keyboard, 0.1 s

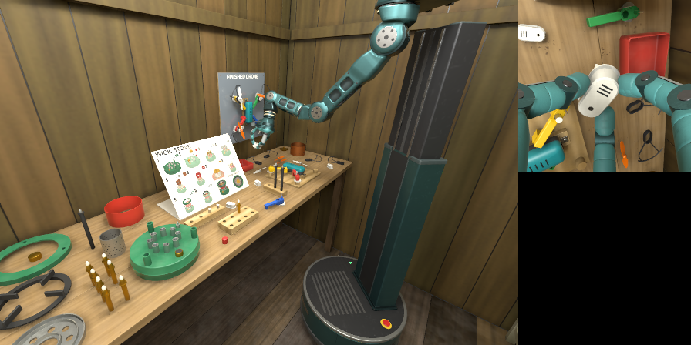R -4 357 1194, -37 90 23, -16 -31 94, 25, tips 0 -22 152, 17 10 152, -17 10 152. Base. Camera 1352, 0 40 92, 100 -1 0

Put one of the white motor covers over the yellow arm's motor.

> a1 f4 w5 i2 q5 l2 x15
